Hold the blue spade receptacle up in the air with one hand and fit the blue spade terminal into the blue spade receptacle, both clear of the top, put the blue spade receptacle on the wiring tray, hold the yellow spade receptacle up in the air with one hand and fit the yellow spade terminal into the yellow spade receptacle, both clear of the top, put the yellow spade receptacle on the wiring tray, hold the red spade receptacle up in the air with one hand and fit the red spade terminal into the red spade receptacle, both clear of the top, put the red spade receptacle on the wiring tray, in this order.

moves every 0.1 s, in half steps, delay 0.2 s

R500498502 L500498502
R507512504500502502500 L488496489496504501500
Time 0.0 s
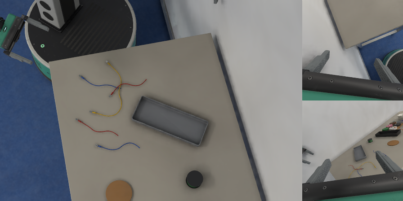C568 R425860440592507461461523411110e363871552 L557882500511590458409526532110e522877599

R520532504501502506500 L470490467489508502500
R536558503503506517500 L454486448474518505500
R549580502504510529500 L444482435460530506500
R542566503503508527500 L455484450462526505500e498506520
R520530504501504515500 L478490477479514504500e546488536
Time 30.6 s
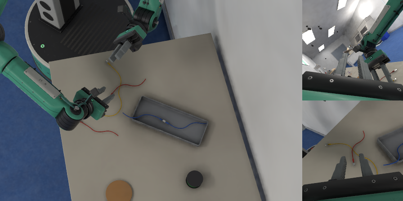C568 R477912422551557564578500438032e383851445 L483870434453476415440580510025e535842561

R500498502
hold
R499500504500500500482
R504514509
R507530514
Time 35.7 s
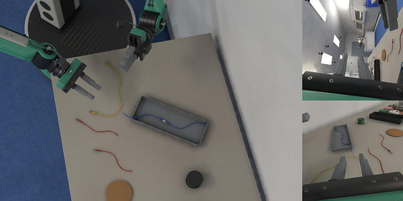C568 R469901423578537450448495415032e345836460 L491876428457487411512597480025e533845561

R519518628523530517500
R515544613523524519500
R512560580515516515500
R506560538507506507500
R502546513
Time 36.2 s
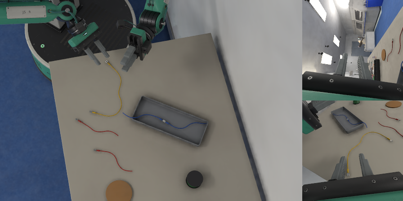C568 R473908454558556440428500430032e353855469 L491876429457487411512597480025e534845561

hold
R498502502500500500500 L497498504
hold
R500498502500500500482
R503506507
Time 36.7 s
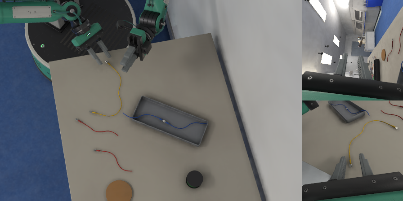C568 R473915455557557441428500431032e355858472 L491876429457487411512597480025e534845561

R508520512
R507526514
R506524509
R501518506
hold
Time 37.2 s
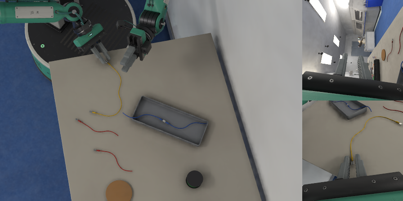C568 R475920457557557441428500431014e356861475 L491876429457487411512597480025e534845561

hold
R500498502
R500498502500498500486
hold
hold
hold
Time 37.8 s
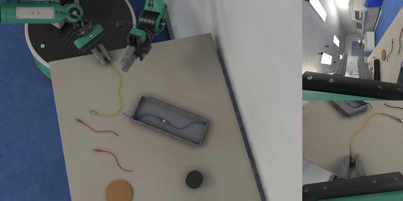C568 R475921457557557441428500430007e356861475 L491876429457487411512597480025e533845561

hold
R500478502502500498500
R500450500504500493500
R500430490513496476500
R501422476523490456500e450432473
R501422464532486445500e442426484
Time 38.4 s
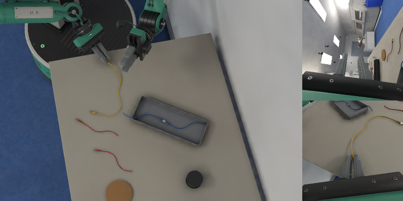C568 R475915457560556443429505430007e353856471 L491876429457487411512597480025e533845561

R501428457536484444500e445446509
R502436449540482447500e455480538
R501444443543478450500
R498448440544476454500
R498448438548474455500
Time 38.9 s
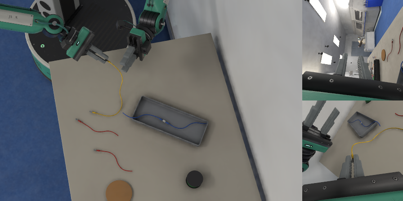C568 R476896445588535469453558433007e341846475 L491876429457487411512597480025e534845561

R503448437550472457500
R507448438549468461500 L500498502
R516446442546466467500 L502498502
R527444448543466472500
R536454473531474480500
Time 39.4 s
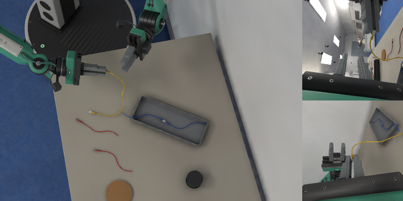C568 R477883427600505503497592462007e349853472 L491876429457488411512597480025e534845561

R542474506514488491500
R532488521
R515494515500500500500 L497496505
hold
hold
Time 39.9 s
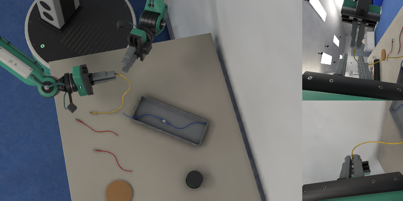C568 R486876424598491518512597481007e358855465 L491876429457487411512597480025e534845561

hold
R499498504
hold
L496496497500500500490
L491498484500502500500
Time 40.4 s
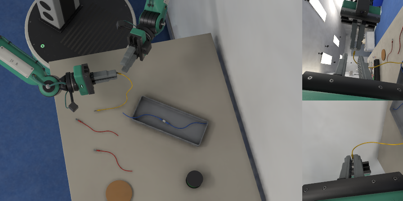C568 R486876424598491518512597481007e358855465 L491876429457487411512597480025e534845561

L487500475498504500500
L485498474498504498500
L490496482
L495494493500502500500
hold
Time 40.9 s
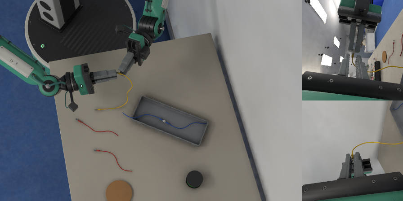C568 R486876424598491518512597481007e358855465 L489876423454487412512597480015e527842554

hold
hold
L497498504489502504500
L497498505485502505500
L497498505489502504500
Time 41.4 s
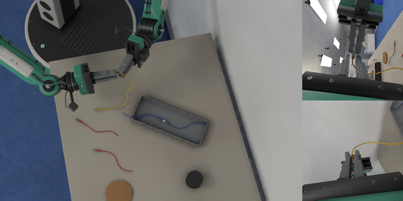C568 R486876424598491518512597481007e358855465 L489876422453484413511597477015e525842553

hold
hold
hold
hold
L497498504500500500484
